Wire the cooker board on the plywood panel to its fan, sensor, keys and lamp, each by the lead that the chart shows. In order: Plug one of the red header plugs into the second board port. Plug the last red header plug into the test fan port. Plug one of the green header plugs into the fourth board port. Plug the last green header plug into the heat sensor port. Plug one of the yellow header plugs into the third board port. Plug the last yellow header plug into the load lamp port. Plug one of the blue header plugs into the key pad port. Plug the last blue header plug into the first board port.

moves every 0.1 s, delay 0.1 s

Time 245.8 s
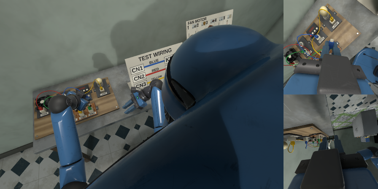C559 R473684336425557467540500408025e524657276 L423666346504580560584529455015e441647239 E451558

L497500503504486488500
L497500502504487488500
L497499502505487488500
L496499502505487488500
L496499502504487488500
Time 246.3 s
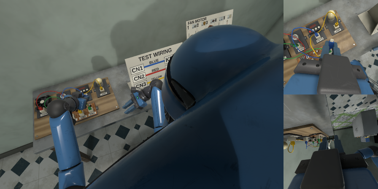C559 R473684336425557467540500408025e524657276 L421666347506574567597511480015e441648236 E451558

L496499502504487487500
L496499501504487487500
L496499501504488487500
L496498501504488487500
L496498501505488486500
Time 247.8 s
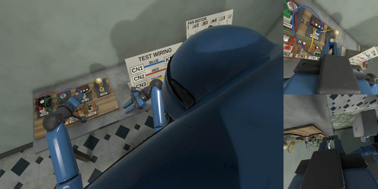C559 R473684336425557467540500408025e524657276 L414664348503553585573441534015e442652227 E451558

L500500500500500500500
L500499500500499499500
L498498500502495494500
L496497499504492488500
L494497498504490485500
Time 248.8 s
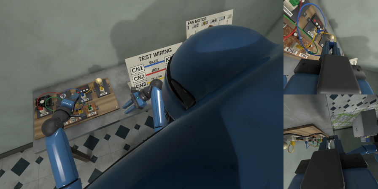C559 R473684336425557467540500408025e524657276 L410662348500544590541418540015e442653224 E451558

L493497497505491484500
L493496497505491484500
L493496497505491485500
L493497496506492485500
L492497496506492484500
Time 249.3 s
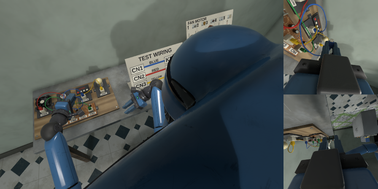C559 R473684336425557467540500408025e524657276 L406660346495535593505407536015e443654221 E451558

L492497496505491484500
L492496496505492485500
L492496495506492485500
L492497495506492484500
L492497495506492484500
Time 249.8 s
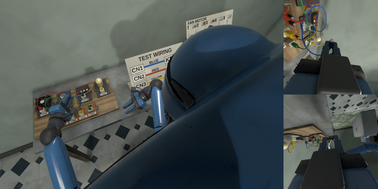C559 R473684336425557467540500408025e524657276 L402658344490528596471407524015e444654218 E451558

L492497495507492484500
L491497494507493484500
L491497494507493484500
L491497494506493485500
L491497493507493484500
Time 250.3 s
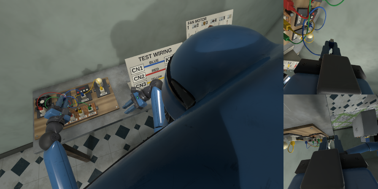C559 R473684336425557467540500408025e524657276 L397657341484520597444417508015e444655215 E451558

L491496493507493484500
L491497493507494485500
L491497493508494485500
L491498492508494484500
L491498492508494484500
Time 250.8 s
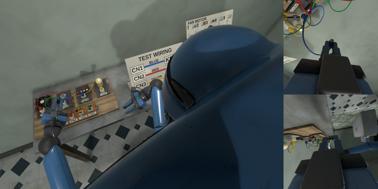C559 R473684336425557467540500408025e524657276 L392655337477512596421440488015e446656212 E451558

L491497492508494484500
L491498491508494484500
L491499491508495484500
L491500492509495485500
L492503492509495484500
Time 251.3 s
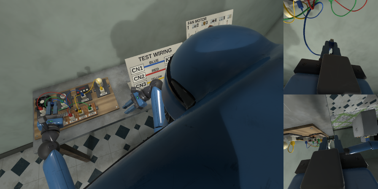C559 R473684336425557467540500408025e524657276 L387654332469506595409470472015e447656209 E451558

L493506492508496484500
L495512494507498486500
L498518497506500488500
L502522500503501493500
L504524502501502498500
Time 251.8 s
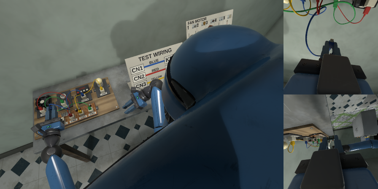C559 R473684336425557467540500408025e524657276 L384661329466502594406499466015e448656207 E451558

L504523502
L502522501501501500500
L499522500501500500500
L496521498501498500500
L494521496501497500500
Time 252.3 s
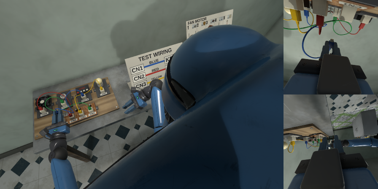C559 R473684336425557467540500408025e524657276 L385672330468501595405500468015e447656209 E451558

L494520494500496500500
L494517494499496500500
L495513495499496500500
L497507497
L499503499500499500500
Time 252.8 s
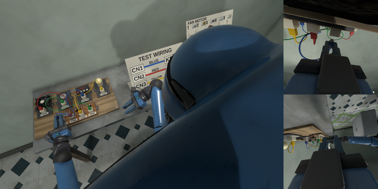C559 R473684336425557467540500408025e524657276 L382683327461501592408500461015e446656210 E451558

hold
hold
L500499500
hold
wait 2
L500501500501500501500
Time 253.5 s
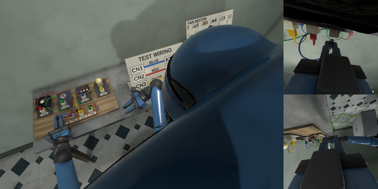C559 R473684336425557467540500408025e524657276 L381683327461501592408500461015e446656210 E451558

L500503500503500501500
L499503500504500502500
L499503500503500501500
L499502500
L500503500
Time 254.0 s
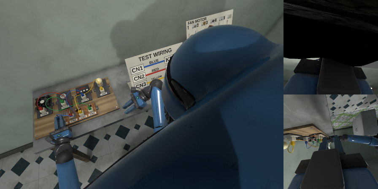C559 R473684336425557467540500408025e524657276 L381684327461496592408500461015e445656212 E451558

L500505500
L500505500
L500505500
L500508500
L500510500
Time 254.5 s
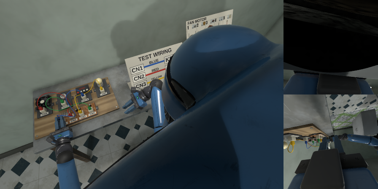C559 R473684337425557467540500408025e524657277 L381686327461494592408500461015e444655213 E451558

L499500502500500500500
L499499502499500500500
hold
hold
hold
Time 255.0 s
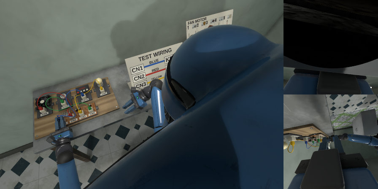C559 R473684336425557467540500408025e524657276 L381686327461494592408500461015e444655212 E451558

hold
L500499502498500499500
L500497502496500498500
L501496502495500497500
L500495501495500497500
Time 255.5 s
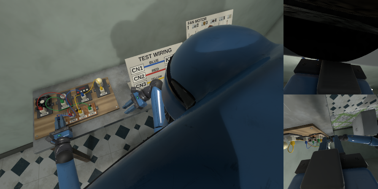C559 R473684336425557467540500408025e524657276 L381685327461498592408500461015e445656212 E451558

L499495501496500498500
L499497501497500499500
L499499501498499499500
hold
L500499500
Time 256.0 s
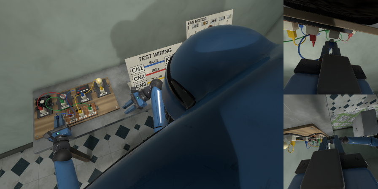C559 R473684336425557467540500408025e524657276 L381684328460506592408501460015e446656210 E451558

hold
hold
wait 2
L501501499500501500500
L501502499
L501503499
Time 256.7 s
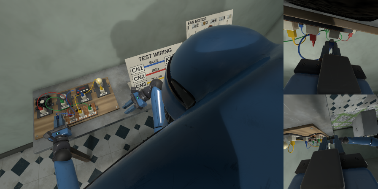C559 R473684336425557467540500408025e524657276 L381684328461506592408501460015e446656210 E451558

L500502499
L500502499
L500504500
L500505500
L500505500
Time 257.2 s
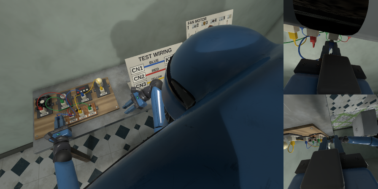C559 R473684336425557467540500408025e524657276 L381685327461506592408501461015e446656210 E451558

L500506500500500500500
L500509500
L500511500
L501512500
L501513500
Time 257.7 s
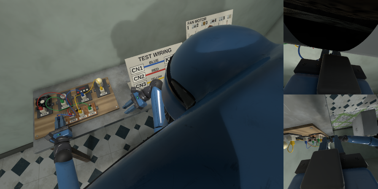C559 R473684337425557467540500408025e524657277 L381686328461503592408501461015e445656212 E451558

L501512500
hold
L501509500
hold
hold
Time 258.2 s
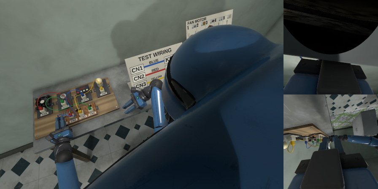C559 R473684337425557467540500408025e524657277 L381688328461503592408501461015e444656212 E451558

L501505500
L500501500498500499510
L500500500
hold
hold
